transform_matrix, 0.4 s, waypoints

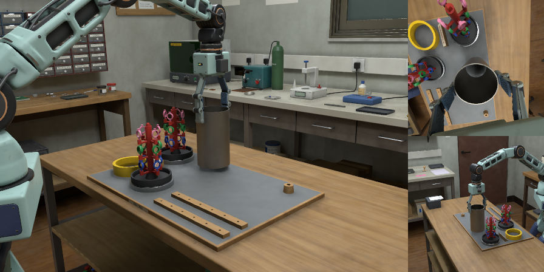R 572 332 181, -1 0 -100, 86 50 -1, 99. Base. Camera 215 -782 429, 27 93 -26, 96 -29 -3
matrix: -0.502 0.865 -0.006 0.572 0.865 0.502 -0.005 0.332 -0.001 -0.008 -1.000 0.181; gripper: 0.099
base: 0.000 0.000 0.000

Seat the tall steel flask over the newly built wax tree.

matrix: -0.502 0.865 -0.001 0.536 0.865 0.502 -0.002 0.323 -0.001 -0.002 -1.000 0.293; gripper: 0.090
